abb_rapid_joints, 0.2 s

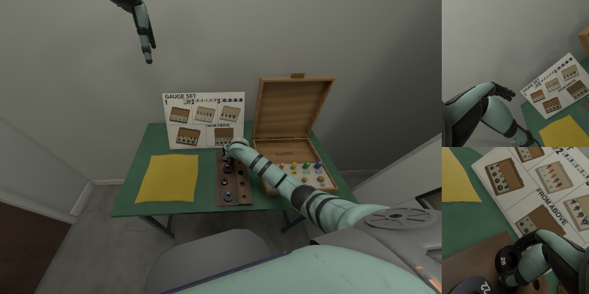R joints 26 21 -29 83 32 -74 53, 523 -169 24, 0 0 -100, 100 5 0, 48, tips 13 10 105, 18 71 105, 3 70 105. L joints 124 47 -82 88 124 -101 98, 486 42 544, 0 0 -100, -100 0 0, 81, tips 13 10 103, 18 -89 104, 3 -90 105. Torso joints 389. Base. Head -14 49. Camera 76 -20 657, 63 -16 -76, -25 -97 0
T_ROB_R: MoveAbsJ [25.6,21.0,-28.6,83.4,31.6,-73.9,53.1], vmax, fine, tool0;
T_ROB_R: g_MoveTo 47.8;
T_ROB_R: Set_thumb [12.6,9.9,104.5];
T_ROB_R: Set_index [17.8,70.5,105.1];
T_ROB_R: Set_middle [3.2,70.1,105.1];
T_ROB_L: MoveAbsJ [124.0,47.5,-82.2,87.5,123.8,-100.8,98.5], vmax, fine, tool0;
T_ROB_L: g_MoveTo 80.6;
T_ROB_L: Set_thumb [12.7,10.3,103.3];
T_ROB_L: Set_index [17.8,-89.0,104.3];
T_ROB_L: Set_middle [3.4,-89.5,105.3];
Set_torso [389.0];
Set_base [0.0,0.0,0.0];
Set_head [-14.2,48.7];

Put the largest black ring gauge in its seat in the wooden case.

T_ROB_R: MoveAbsJ [25.6,21.1,-28.2,84.5,32.2,-75.1,53.3], vmax, fine, tool0;
T_ROB_R: g_MoveTo 31.8;
T_ROB_R: Set_thumb [14.6,34.6,99.6];
T_ROB_R: Set_index [16.8,54.2,103.2];
T_ROB_R: Set_middle [3.3,60.6,103.3];
